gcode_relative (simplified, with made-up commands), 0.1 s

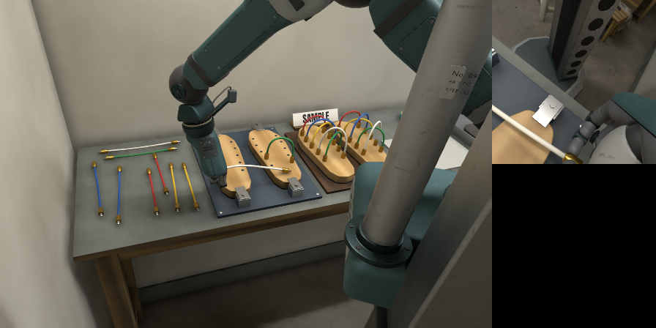R 189 493 66, 48 13 -87, -70 -53 -47, 1, tips 18 33 106, 20 53 108, 7 45 62. Base. Camera -437 279 612, 77 18 -61, 27 -96 6

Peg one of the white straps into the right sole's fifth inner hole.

G91 G1 X-3.5 Y4.1 Z-12.2 A-0.1 B0.2 C0.4 S0.0
M100 (thumb) 0.0 1.3 -0.5
M100 (index) 0.1 -0.9 -0.9
